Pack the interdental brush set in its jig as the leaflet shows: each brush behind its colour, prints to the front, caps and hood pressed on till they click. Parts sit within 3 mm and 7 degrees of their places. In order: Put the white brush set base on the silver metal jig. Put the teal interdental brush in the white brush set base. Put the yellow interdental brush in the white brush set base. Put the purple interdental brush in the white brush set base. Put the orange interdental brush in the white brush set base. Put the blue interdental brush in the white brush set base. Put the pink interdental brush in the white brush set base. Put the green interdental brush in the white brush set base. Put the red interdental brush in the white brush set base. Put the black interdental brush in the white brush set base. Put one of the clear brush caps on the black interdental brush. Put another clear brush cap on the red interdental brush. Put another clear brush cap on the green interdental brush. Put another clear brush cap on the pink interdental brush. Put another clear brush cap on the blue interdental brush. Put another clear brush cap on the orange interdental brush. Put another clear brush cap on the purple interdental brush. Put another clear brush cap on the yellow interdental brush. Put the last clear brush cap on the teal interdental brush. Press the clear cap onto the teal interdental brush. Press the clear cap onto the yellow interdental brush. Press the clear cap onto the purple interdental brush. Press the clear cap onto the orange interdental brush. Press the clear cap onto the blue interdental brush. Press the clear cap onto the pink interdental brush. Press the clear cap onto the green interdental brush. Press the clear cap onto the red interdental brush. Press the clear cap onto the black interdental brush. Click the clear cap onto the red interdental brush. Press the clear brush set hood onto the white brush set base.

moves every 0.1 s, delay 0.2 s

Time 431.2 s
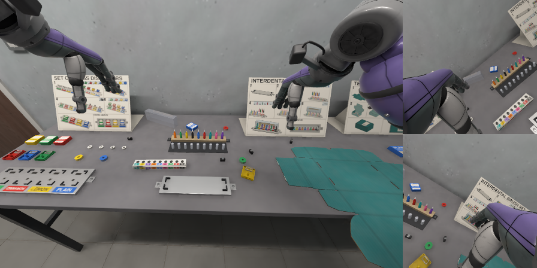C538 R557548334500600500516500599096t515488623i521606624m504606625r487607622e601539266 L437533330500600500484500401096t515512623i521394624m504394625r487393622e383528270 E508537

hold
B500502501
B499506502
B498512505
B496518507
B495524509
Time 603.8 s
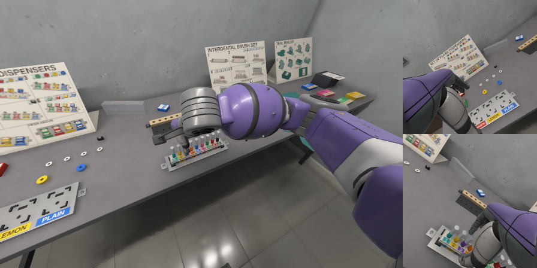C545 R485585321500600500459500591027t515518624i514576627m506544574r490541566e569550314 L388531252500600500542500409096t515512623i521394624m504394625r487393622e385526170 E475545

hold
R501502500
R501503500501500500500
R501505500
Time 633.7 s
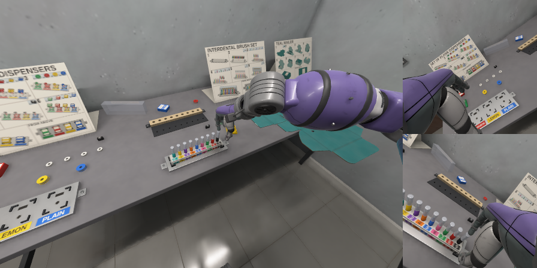C545 R518584336500600501459499591025t515519624i515574625m506543574r490540566e602539294 L388531252500600500542500409096t515512623i521394624m504394625r487393622e385526170 E475545

R500509499499500500500
R501513499
R502513498
R503514498
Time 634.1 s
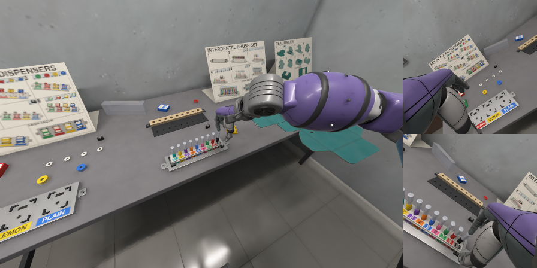C545 R518586336500600500459500591025t515519624i515574625m506543574r490540566e602540294 L388531252500600500542500409096t515512623i521394624m504394625r487393622e385526170 E475545

R504516498
Ri499502501
R504516498i499502502
R504516498i499502502
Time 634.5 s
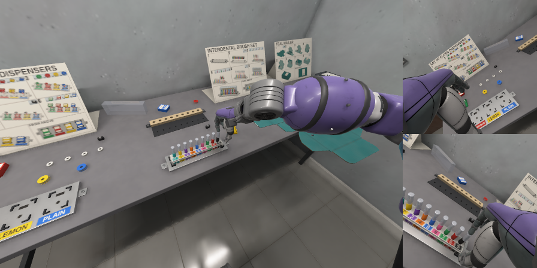C545 R518587337498600503458497591025t515519624i516573624m506543574r490540566e603540294 L388531252500600500542500409096t515512623i521394624m504394625r487393622e386526171 E475545

R504514498
R502504499
R498494500
R488493498497501498500
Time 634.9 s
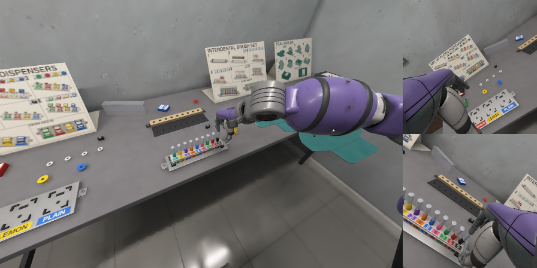C545 R518587336498600504458496591026t515519624i515575625m506543574r490540566e604540293 L388531252500600500542500409096t515512623i521394624m504394625r487393622e386526171 E475545

R481495493i500499500
R486498493
hold
R500500500i500499499
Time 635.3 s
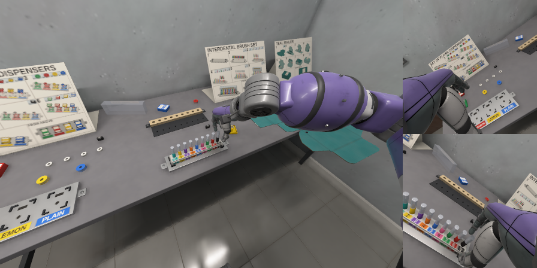C545 R514585334500600500459500591026t515519624i515576626m506543574r490540566e599541297 L388531252500600500542500409096t515512623i521394624m504394625r487393622e385526170 E475545

hold
hold
R500502500
R501504500
